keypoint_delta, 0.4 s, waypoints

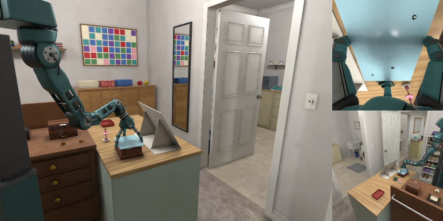R -243 473 1162, 0 100 0, -100 0 9, 148, tips 0 -91 148, 78 45 149, -77 44 149. Base. Camera 545, 0 23 97, 100 -1 0

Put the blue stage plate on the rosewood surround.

R498504500500500500500500499t501509504i493491504m503495501 B500500500
